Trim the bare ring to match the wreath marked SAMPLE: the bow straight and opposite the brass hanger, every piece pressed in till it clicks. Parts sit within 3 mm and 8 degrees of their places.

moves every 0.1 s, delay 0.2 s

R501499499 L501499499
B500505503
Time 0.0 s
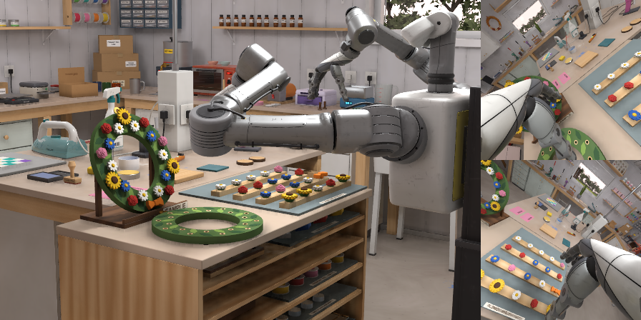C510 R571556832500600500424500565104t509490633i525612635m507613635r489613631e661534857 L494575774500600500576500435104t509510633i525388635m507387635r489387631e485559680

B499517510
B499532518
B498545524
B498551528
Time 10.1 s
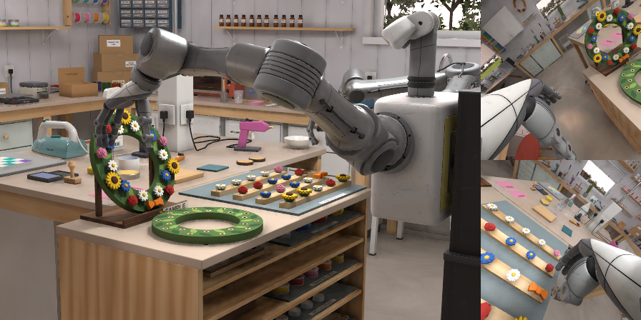C510 R572598872500600500419500558033t515526634i525575636m506575635r489543571e676542825 L440563649500600500583500444104t509510633i525388635m506387635r489387631e521520569

R501510499
R501522499
R501532500
R501537500
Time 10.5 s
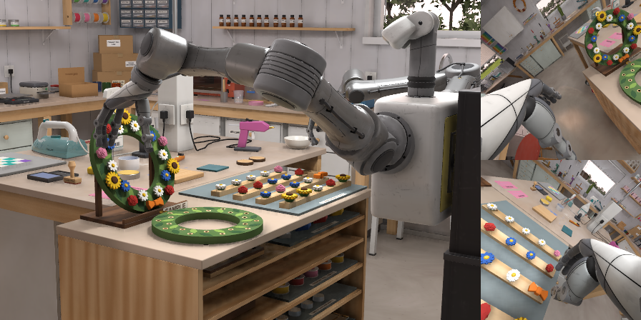C510 R572599872500600500419500558033t515526634i525575636m506575635r489543571e676543825 L440563649500600500583500444104t509510633i525388635m506387635r489387631e521520569

R501529499
R501517498
R501507499
hold
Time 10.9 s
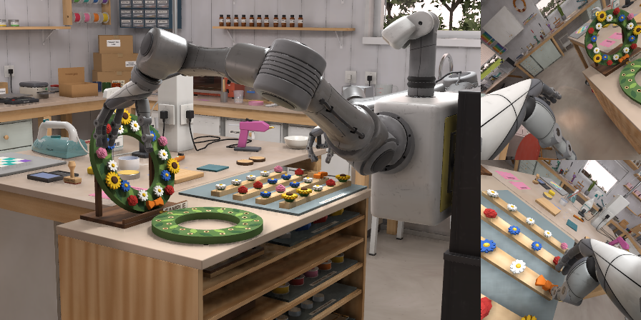C510 R572614873500600499419500558033t515526634i525575636m506575635r489543571e675550827 L440563650500600500583500444104t509510633i525388635m506387635r489387631e521520569

hold
hold
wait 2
R500507497
R500516496
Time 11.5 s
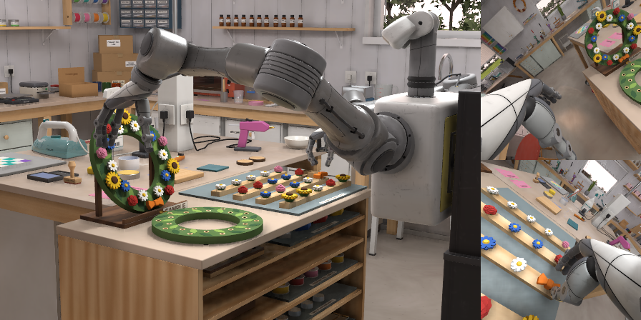C510 R572616873500600500419500558033t515526634i525575636m506575635r489543571e675551827 L440563650500600500583500444104t509510633i525388635m506387635r489387631e521520569

R501518498
R501516500t500502500i500497499m500499500
R501512499t501505500i500494499m500496500
R501506499i500495500
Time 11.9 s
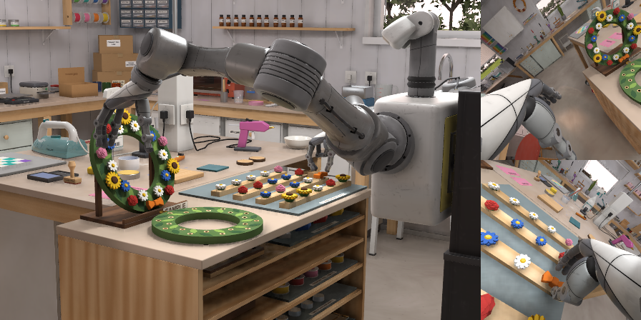C510 R572621872500600500419500558033t515526634i525575636m506575635r489543571e675554827 L440563649500600500583500444104t509510633i525388635m506387635r489387631e521520569

R501502499t501504500i500496500m500496500
Rt501503500i500496500m500496500
Rt500503500i500496500m500496500
Rt500503500i500496500m500496500
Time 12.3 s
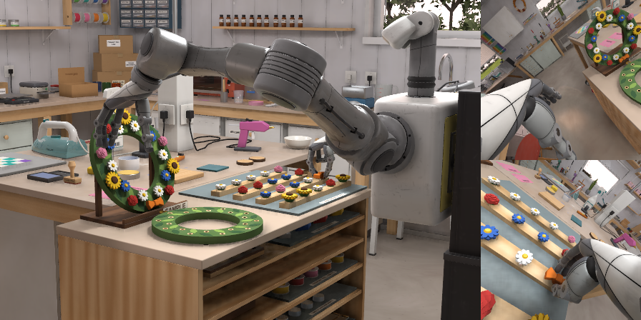C510 R572625872500600500419500558024t515531634i525570635m506572635r489543571e675556828 L440563650500600500583500444104t509510633i525388635m506387635r489387631e521520569

Rt501503500i500496500m500496500
R501498499t500499500i501500500m500496500
R501493499i500501500m501498500
R501488499t501513496i499494498m500496498r500500499
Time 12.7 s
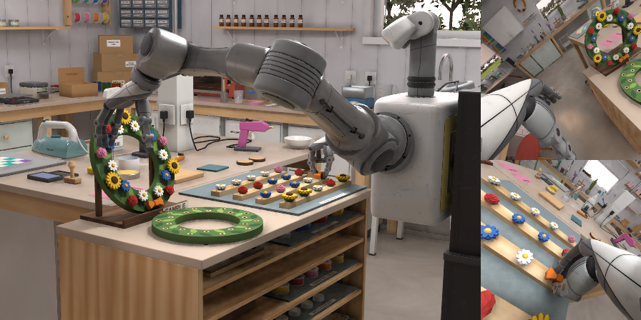C510 R572625872500600500419500558016t516534634i525565636m506566635r489543571e675556828 L440563649500600500583500444104t509510633i525388635m506387635r489387631e521520569

R500481499t503527491i498487496m500491495r500500497
R499475498t503525491m499490495r500500497
R495476493t502523492i498487496r500500497
R488481487t502522492m499488495r500500497
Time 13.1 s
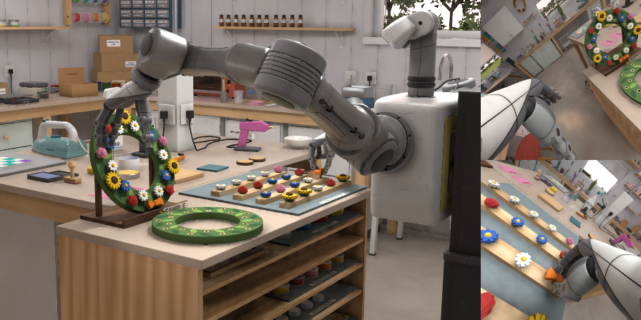C510 R572620872500600500419500558013t516536634i526565635m507565635r489543570e675554827 L440563650500600500583500444104t509510633i525388635m506387635r489387631e521520569

R477485477t502522492r500500497
R468489467t502525490i497487495m500487494r500500497
R464494462t503527489i497486494r500501497
R463497460t503530487i496484493m499485493r500501497
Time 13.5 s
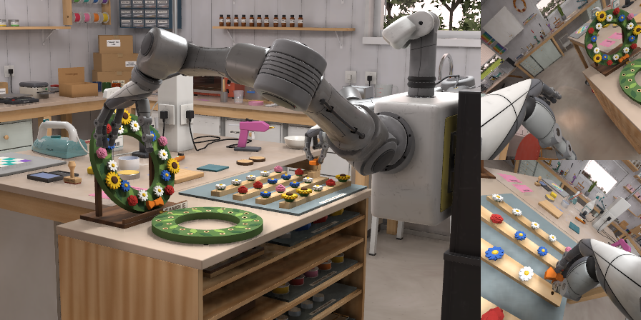C510 R566612866500600500419500558011t516536634i526564636m506565635r489543566e673553828 L440563649500600500583500444104t509510633i525388635m506387635r489387631e521520569

R463499459t504532486i496483493m498484492
R464500457t504533486i496482493m498483492r500501498
R465499457t504533486
R466499456t503532486r500502499
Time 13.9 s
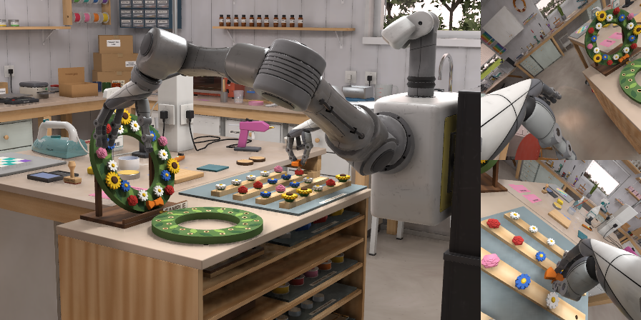C510 R552610851500600500419500559011t516537634i525563635m507565635r489544562e660566833 L440563649500600500583500444104t509510633i525388635m506387635r489387631e521520569

R468499455t503532485
R469500454t503532486
R471500453t503532486
R473499451t503532486
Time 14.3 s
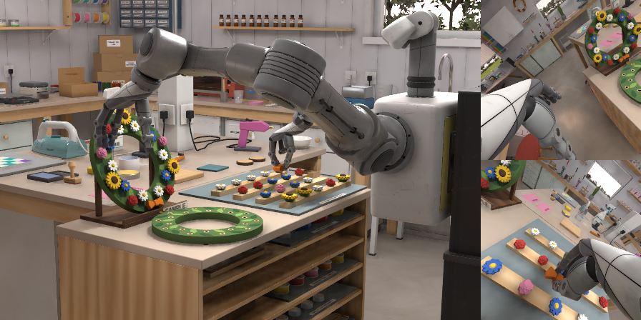C510 R534610830500600500419500559010t516537634i524563635m505564635r489546561e641576836 L440563649500600500583500444104t509510633i525388635m506387635r489387631e521519569

R476499450t503532486m501484492
R478499450t502532486e452510490
R481499449t502532486e452508487
R483499448t502532486e452508484
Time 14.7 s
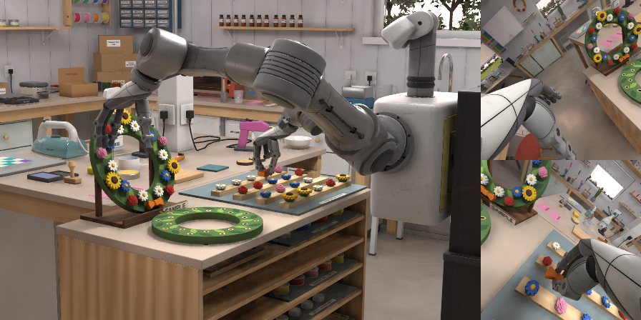C510 R521610809500600500419500559010t516537634i524563635m505564635r489547561e620584834 L440563649500600500583500444104t509510633i525388635m506387635r489387631e521519569

R485500447t502532486e452508481
R487500446t502532486e454498482
R490499445t502532486e456481485
R493499446t502532485e457468485
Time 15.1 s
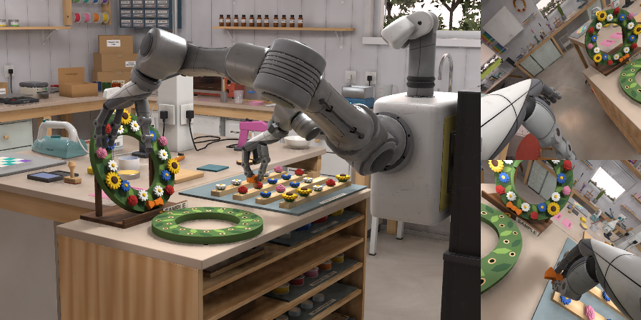C510 R513610787500600500419500559011t516537634i525563635m506564635r489547561e599587827 L440563649500600500583500445104t509510633i525388635m506387635r489387631e521519569

R495499446t501532485e457462482
R496499446t501532485i498481492e457462477
R498498445t501533485e457460472
R499499444t501533485e457457467
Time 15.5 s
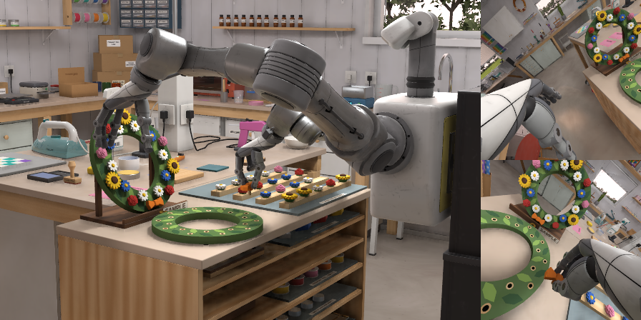C510 R508611762500600501419500559011t516536634i525564636m506564635r489547561e579575820 L440563649500600500583500444104t509510633i525388635m506387635r489387631e521519569

R500499445t501532486i496483493e460456463 Le497504500
R501500446t501531486e464457459
R501503451t501531486m500486493e469469458
R502507457t501530486i495484493e475480461
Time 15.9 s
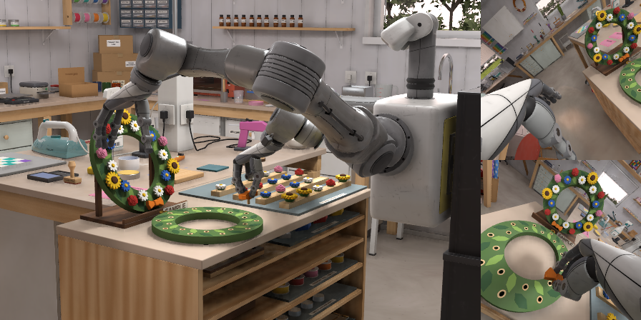C510 R507611741500600501419499559008t517538633i527562635m506563634r489547561e560557806 L440563649500600500583500444104t509510633i525388635m506387635r489387631e521520569

R502506470t500530486e483487470
R502505483t500530487e491491483
R501502494t500529487
R502500499t500530487
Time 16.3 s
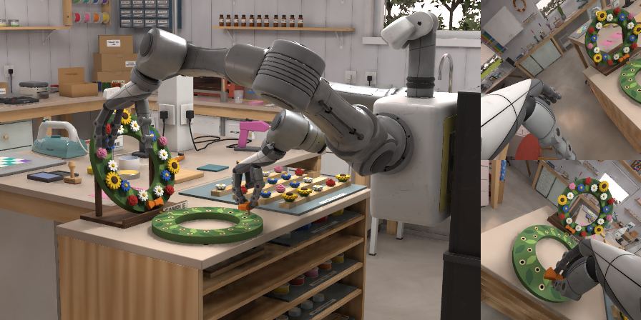C510 R507614720500600501419500559007t517539633i526562635m506563634r489547561e549546789 L440563649500600500583500444104t509510633i525388635m506387635r489387631e521519570

Rt500530487
Rt500531486
Rt500531486
Rt500531486i497483493
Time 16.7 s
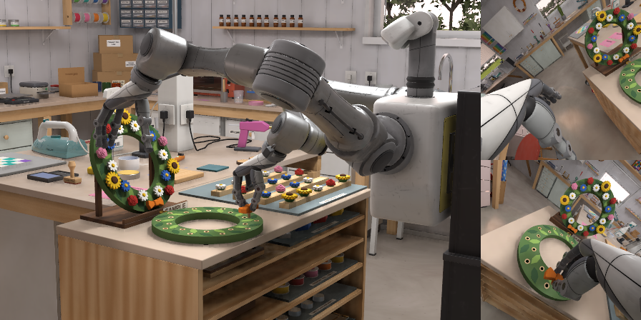C510 R507614718500600500419500558008t516538633i525562635m506562634r489547561e548545788 L440563649500600500583500444104t509510633i525388635m506387635r489387631e521519570

Rt500531486
Rt500532486
Rt500532486
Rt500532486
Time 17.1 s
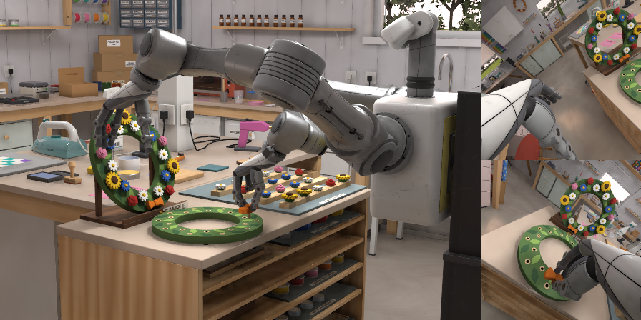C510 R507614718500600500419500558010t516537634i526564635m506563634r489547561e548545788 L440563649500600500583500444104t509510633i525388635m506387635r489387631e521519569

Rt500533485
Rt500533485m500486493
Rt500533485
R501499501t500533486m499486493
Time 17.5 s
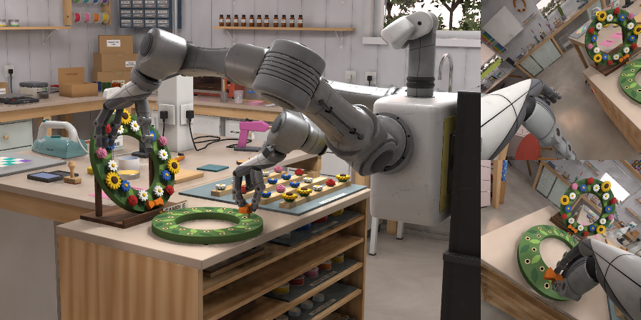C510 R507614718500600500419500558011t516536634i526564635m506563635r489547561e548545788 L440563649500600500583500444104t509510633i525388635m506387635r489387631e521519569

Rt500533486
Rt500530487i497483493m498487493
Rt499528488i497484494m499488494
Rt499529488m499488494
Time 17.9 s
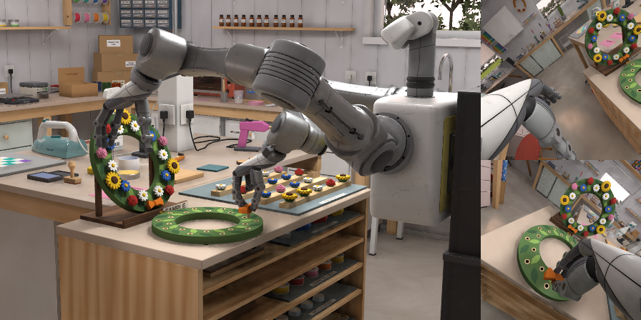C510 R507614718500600500419500558011t516536634i526564635m507563635r489547561e548545788 L440563649500600500583500444104t509510633i525388635m506387635r489387631e521519570

Rt499529488
Rt500530487i496484493m498487493
Rt500531487i496483493
Rt500531487
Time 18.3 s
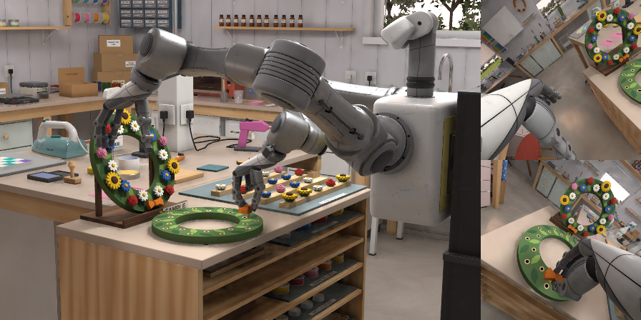C510 R507614718500600500419500558011t516536634i526564636m507564635r489547561e548545788 L440563649500600500583500444104t509510633i525388635m506387635r489387631e521519570

Rt500532487i497482493m500487494
Rt500533486i497481492m500486494
R502503501500501500500t500533485
R502510501500503500500t500533485m499486493
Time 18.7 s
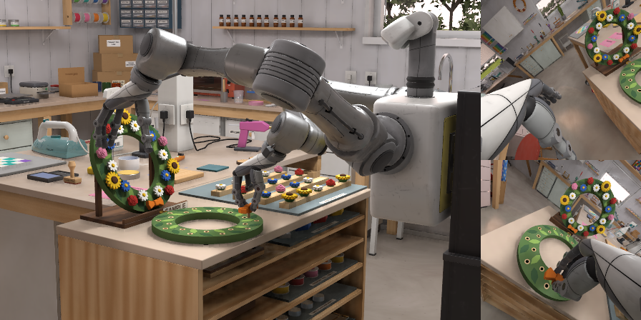C510 R507614718500600500419500558011t516536634i525564636m506563634r489547561e548545788 L440563649500600500583500444104t509510633i525388635m506387635r489387631e521519569

R501515500500504500500t500533485
R501515500t500533486
R502512500t500533486
R502511500t500533485
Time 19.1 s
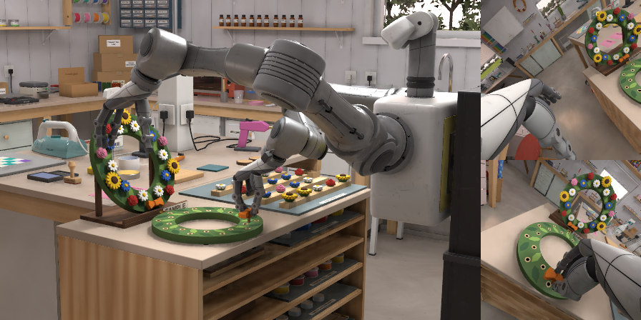C510 R507619718500600500421500561011t516536634i525564636m506563635r489547561e547548787 L440563649500600500583500444104t509510633i525388635m506387635r489387631e521519570

R501510500t500533485
R502514501t499533486
R503518501t504534485i498482493m500486493e498508496
R502515500t504534485e498507497 Le497503500
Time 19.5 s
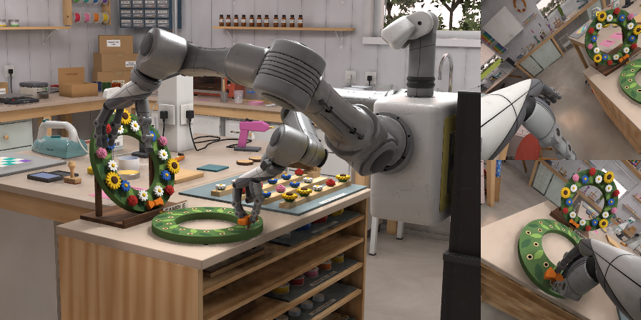C510 R507622718500600500421500562011t516536634i525564636m506563634r489547561e547551786 L440563649500600500583500444104t509510633i525388635m506387635r489387631e521519570

R502513500t504534485
R502512500500500499500t504534485
Rt504534485
Rt504534485
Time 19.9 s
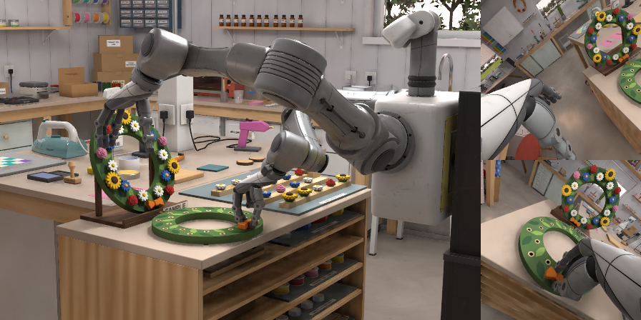C510 R507626718499600500421499562011t516536634i526564635m506563634r489547561e546553786 L441563649500600500583500444104t509510633i525388635m506387635r489387631e521519570

Rt504534485
R502510500t502520494i498490497m500492497
R502505500t500502500i500499500m500499500
R502501500t500499500i500501500m500501500
R502500500
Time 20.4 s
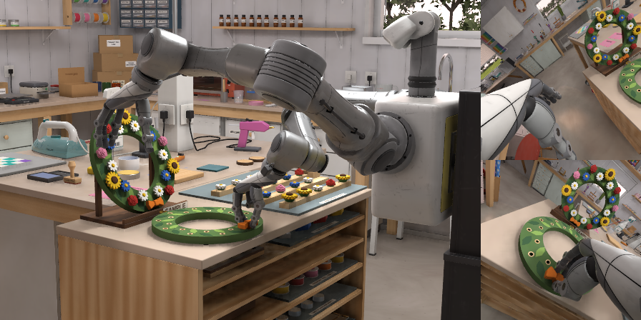C510 R507626718499600500422499562011t516536634i526564636m506563634r489547561e546553786 L441563649500600500583500444104t509510633i525388635m506387635r489387631e521520570

R502497500t500500499i500501500
R502493500m500501500
R502488500t500497500i500504500m500504500
R501481500t499493500i499508499m500509500r500498505
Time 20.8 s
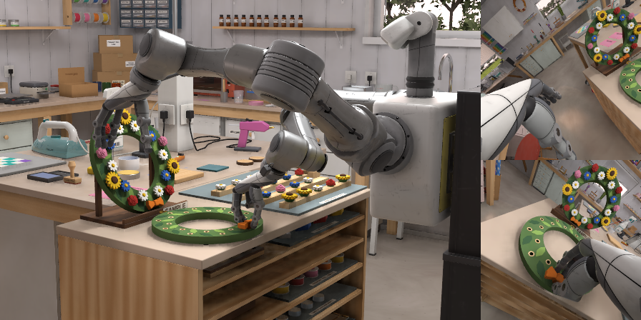C510 R507626718500600500421500562016t516533634i526566636m506565634r489547561e546553786 L440563649500600500583500444104t509510633i525388635m506387635r489387631e521519569

R501478504500499500500t499497500i499504499m500505500
R501480512500495500500t499496500i500504500m500505501r500499506
R501483524500491500500t499495500i500505500m500506501r500499505
R500487538500488500500i500505500r500499505e529486541
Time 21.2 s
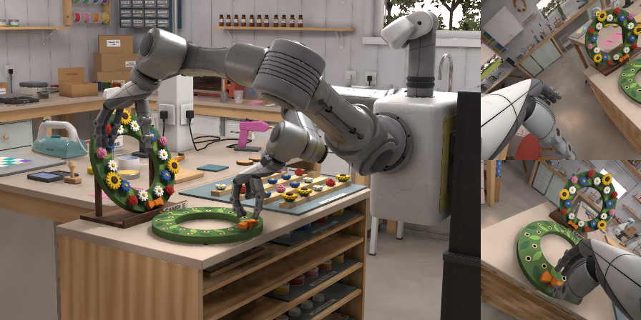C510 R507619718500600500421500561027t515529634i525572635m506572634r489545565e547548787 L440563649500600500583500444104t509510633i525388635m506387635r489387631e521519569

R501491548500485500500
R501495552500484500500
R502498553500484500500
R504499553500484500500e554499546
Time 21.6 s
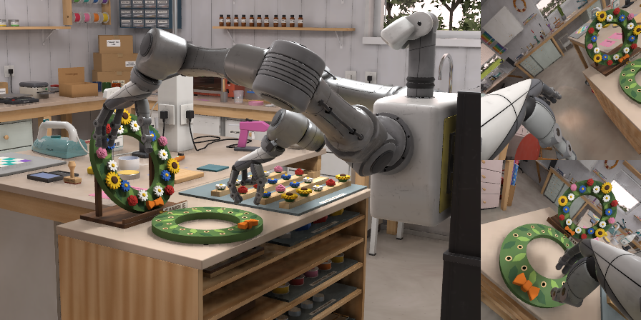C510 R507613733500600500411500546037t514524634i526577635m506578635r489544571e560543804 L440563649500600500583500444104t509510633i525388635m506387635r489387631e521520570

R507500553499484500500e556498539
R509499553499483500500e558498534
R512499553500483501500e558498528
R516499552500484501500e557495522
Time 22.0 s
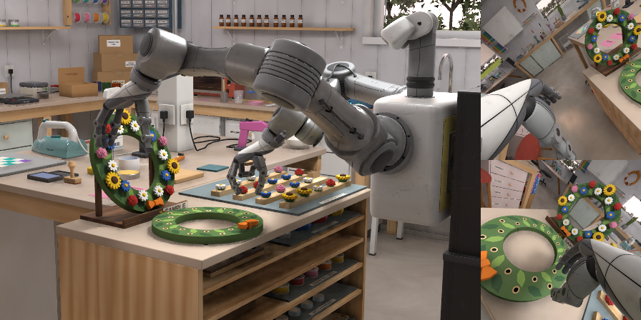C510 R508613756501600500403501523038t514524634i526578635m506578635r489544571e583542823 L440563649500600500583500444104t509510633i525388635m506387635r489387631e521519569

R520500550499484500500e557490517
R524499548499484500500e554487511
R528499546500484500500e550485506
R531499544500484500500
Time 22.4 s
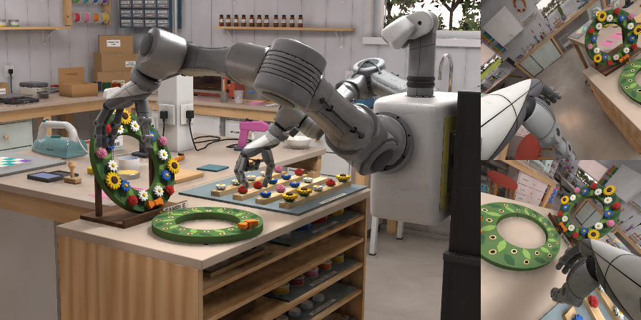C510 R515613779500600500400500497038t514524634i526578635m506578635r489544571e609539833 L440563649500600500583500444104t509510633i525388635m506387635r489387631e521519569

R534500541500484500500
R537500540500483499500
R540500538500483499500
R541499534500484499500
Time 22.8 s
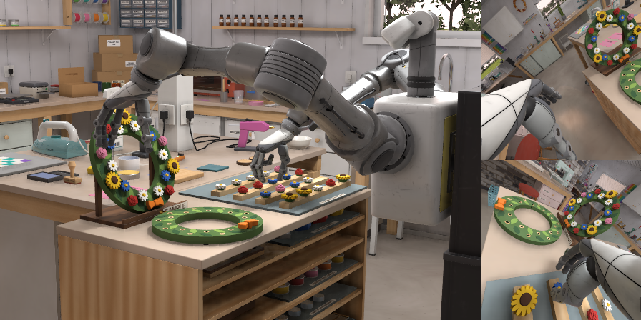C510 R528613798499600500404499473038t514524634i526578635m506578635r489544571e631533834 L440563649500600500583500444104t509510633i525388635m506387635r489387631e521519569

R543500531500483499500
R544501530500483498500
R543502528500483498500
R540504524500484498500
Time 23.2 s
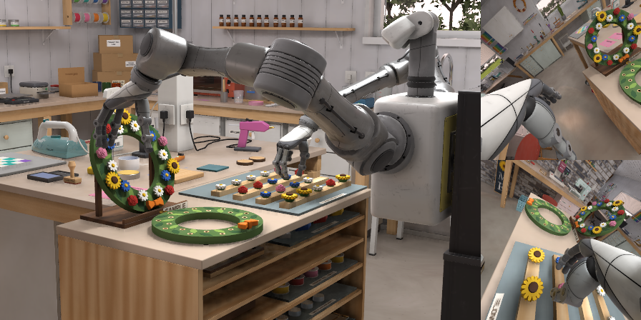C510 R543613812499600500412499453038t514524634i526578635m506578635r489544571e648529832 L440563649500600500583500444104t509510633i525388635m506387635r489387631e521519569

R533505518500487498500
R521505511500492498500
R512505505500495498500
R505502501
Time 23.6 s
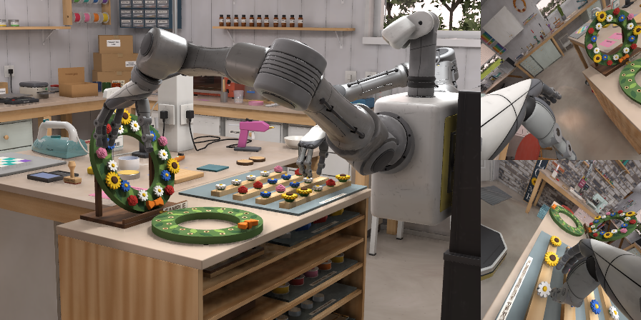C510 R562614824498600500426499432038t514524634i526578635m506578635r489544571e659532830 L440563649500600500583500444104t509510633i525388635m506387635r489387631e521519569

hold
hold
hold
hold
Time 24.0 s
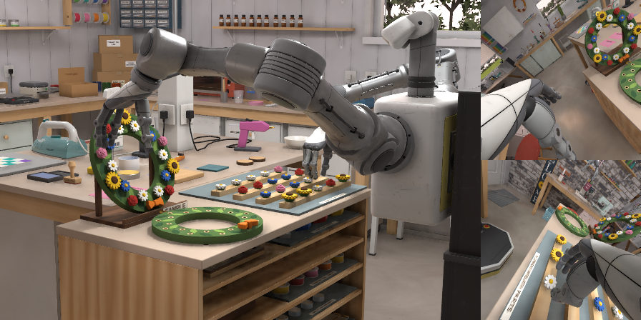C510 R565616826499600500429500429038t514524634i526578635m506578635r489544571e659532830 L440563649500600500583500444104t509510633i525388635m506387635r489387631e521519569

hold
R501500499
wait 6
R499502498
R498505497e492500502
R499509497e493500502
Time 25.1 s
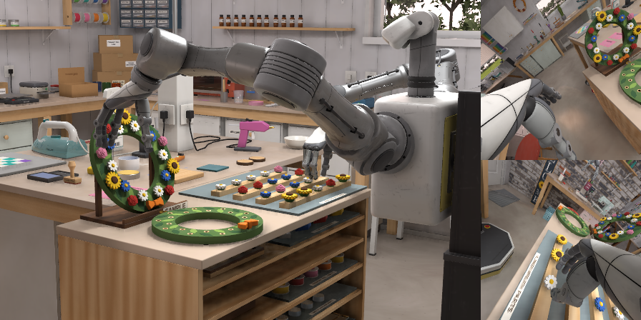C510 R565616826500600500429500429038t514524634i526578635m506578635r489544571e659532830 L440563649500600500583500444104t509510633i525388635m506387635r489387631e521519569

R500512498e494502502
R501515499
R501515500t500502500i500499500m500498500
R501511500t501505500i500496500m500495500
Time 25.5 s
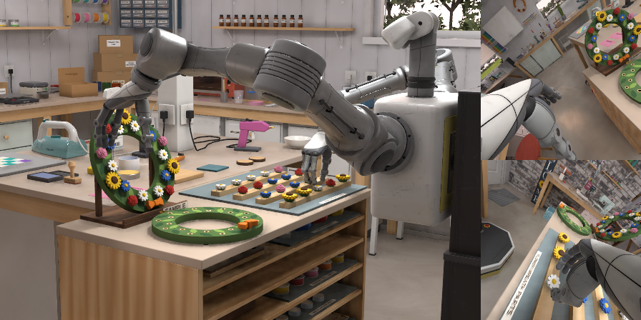C510 R564620825500600500430500429038t514524634i526578635m506578635r489544571e657533830 L440563649500600500583500444104t509510633i525388635m506387635r489387631e521520569

R501507500i500496500
Rt501504500i500496500m500495500
R501500499t500503500i500496500m500495500
Rt500498500i500496500m500495500
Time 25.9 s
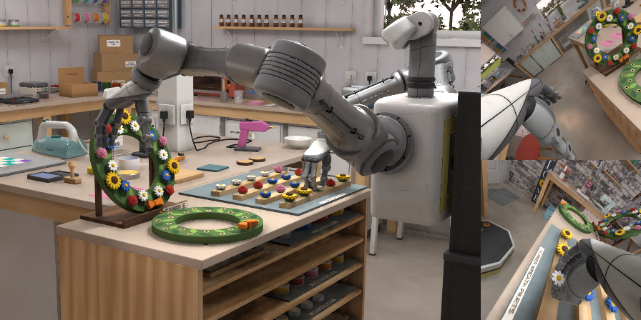C510 R564625825500600500429500429029t515528634i525574635m506574635r489544571e655534831 L440563649500600500583500444104t509510633i525388635m506387635r489387631e521520569

Ri500498500m501500500
Rt501513497i499496499m500495498r500500499
R501498500t503527492i498489496m500489495r500500497
R501494500t504534487i498484494m499484492
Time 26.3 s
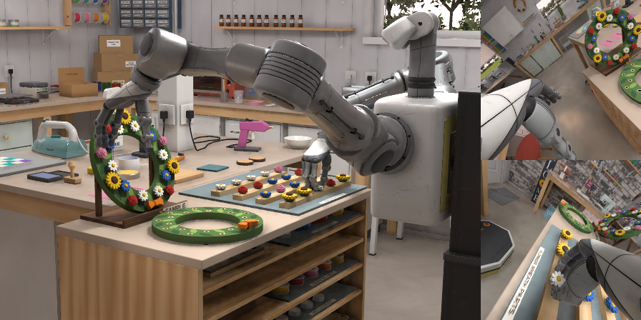C510 R564625825500600500429500429028t515527634i526571635m507570636r489544571e655534831 L440563649500600500583500444104t509510633i525388635m506387635r489387631e521520569

R501488500t503532488i498483494m499483492r500500497
R501481499t503532488i498483494r500500497
R500476498t503532488r500500497
R497477493t503532487r500501497
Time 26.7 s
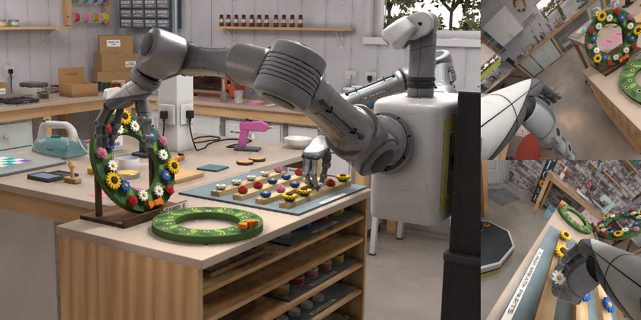C510 R564622825500600500430500429023t515531633i526570635m506569634r489544567e656534831 L440563649500600500583500444104t509510633i525388635m506387635r489387631e521520569

R493481485t503532488m500484494r500501497
R485485474t503532488r500501497
R478489464t503532487m499484493r500501497e481493503
R475494458t503532488e474493504
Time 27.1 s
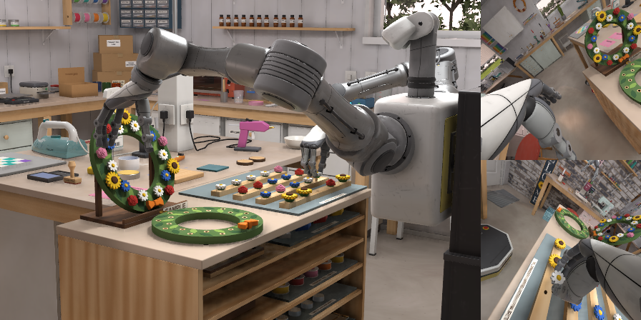C510 R562613821500600501429500429023t515531634i526570635m507569635r489545563e658531830 L440563649500600500583500444104t509510633i525388635m506387635r489387631e521520569

R474496456t503532488r500501499e471495505
R474499455t503532488e468497505
R474499455499500501500t503532487e464495503
R474500455t502532487e461494501
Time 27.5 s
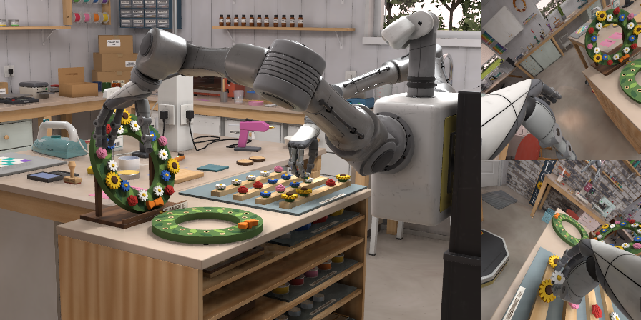C510 R550610803501600501429501429022t515531634i526570635m506569635r489546560e648529831 L440563649500600500583500444104t509510633i525388635m506387635r489387631e521520569

R474499455t502532487e458494499
R474499455t502532487
R474499454t502532487
R474500455t502532487
